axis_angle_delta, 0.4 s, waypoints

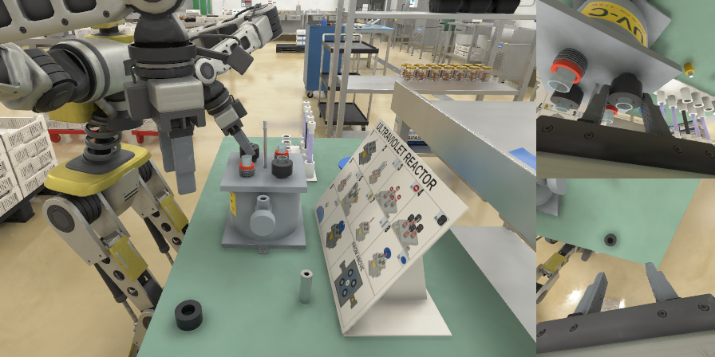R 420 -381 331, 0 0 -100, 71 -71 0, 58. L 362 26 201, 43 25 -87, -49 87 0, 46. Base. Camera 641 -725 523, -26 85 -45, 96 29 1

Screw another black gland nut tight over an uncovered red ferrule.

right position: 0.0 0.1 0.1; rotation: -0.95 -0.26 0.15 0.1
left position: 0.0 0.4 0.0; rotation: -0.01 0.00 -1.00 52.4; gripper: 3.6
base: 0.0 0.0 0.0
